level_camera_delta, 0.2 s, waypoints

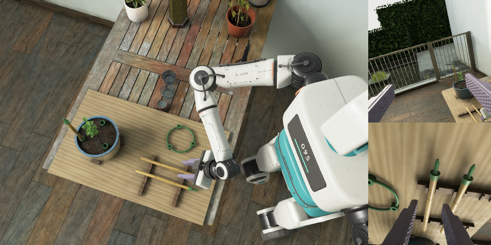R -7 1214 284, -55 81 18, -32 0 -95, 43. L 247 718 -101, -90 10 43, 44 11 89, 128. Base. Camera 1285, 0 93 37, 100 0 0

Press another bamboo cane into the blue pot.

R492511503500500500493 L500500500 B500500500
